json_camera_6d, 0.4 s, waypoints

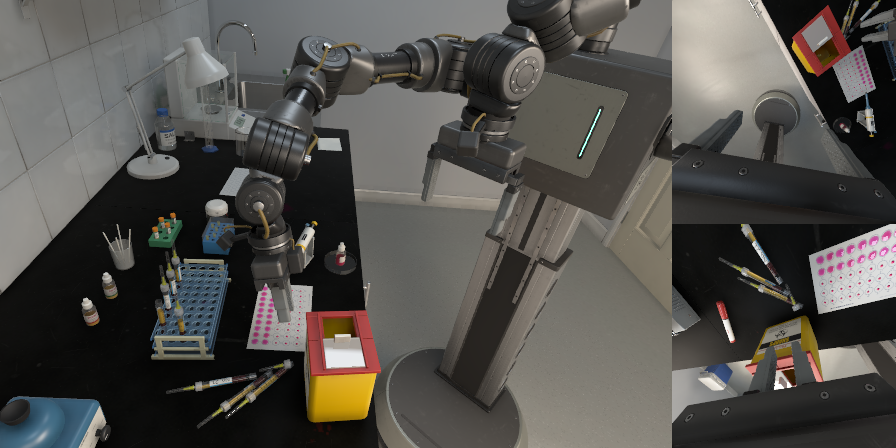R -87 149 719, 13 92 38, 7 -39 92, 22. L 192 -24 637, -9 83 55, -71 -44 55, 110. Camera 705, 9 -83 -55
{"right": {"position": [-0.087, 0.149, 0.719], "rotation": [-0.988, 0.095, 0.118, 0.073, -0.388, 0.919], "gripper": 0.022}, "left": {"position": [0.192, -0.024, 0.637], "rotation": [-0.697, 0.346, -0.628, -0.712, -0.439, 0.548], "gripper": 0.110}}

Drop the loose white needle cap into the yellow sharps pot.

{"right": {"position": [-0.101, 0.224, 0.783], "rotation": [-0.954, 0.298, -0.040, -0.150, -0.357, 0.922], "gripper": 0.022}, "left": {"position": [0.192, -0.023, 0.636], "rotation": [-0.696, 0.347, -0.628, -0.712, -0.440, 0.547], "gripper": 0.110}}
